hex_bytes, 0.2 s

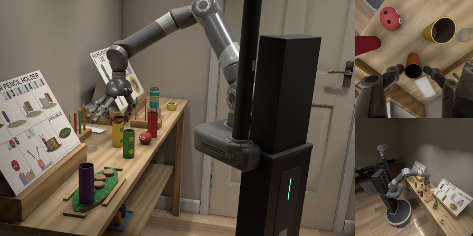R -231 519 1659, -1 100 -1, -83 -1 -55, 47, tips 0 -37 176, 30 123 158, 0 34 178, -30 124 157. Base. Camera 612, 1 29 96, 100 -4 0

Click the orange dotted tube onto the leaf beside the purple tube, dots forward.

7FC800831800800800BED8008308018008008008007C9800800800800800800800
